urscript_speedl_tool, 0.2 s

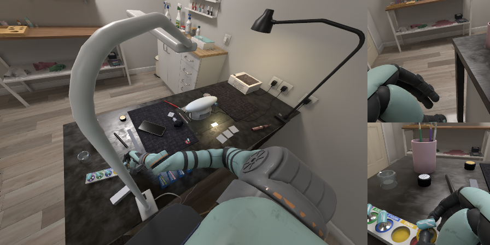R -201 551 216, -63 70 -32, -45 0 89, 0, tips 14 29 90, 16 45 92, 5 37 59. L -457 461 -25, 37 82 44, 76 0 -64, 17, tips 13 -24 104, 20 -54 105, 6 -54 106. Base. Head -40 41. Camera 578, 8 74 67, 99 -11 0

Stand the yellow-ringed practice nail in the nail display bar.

speedl(in_tool([-0.003, -0.001, -0.001, 0.00, 0.00, 0.00]), a=5) # right
rq_move(254) # right
set_thumb([0.000, 0.000, 0.000]) # right
set_index([0.000, 0.000, 0.000]) # right
set_middle([0.000, 0.000, 0.000]) # right
speedl(in_tool([0.000, 0.000, 0.000, 0.00, 0.00, 0.00]), a=5) # left
rq_move(200) # left
set_thumb([0.000, 0.000, 0.000]) # left
set_index([0.000, 0.000, 0.000]) # left
set_middle([0.000, 0.000, 0.000]) # left
set_base([0.000, 0.000, 0.00])
set_head([0.00, 0.00])
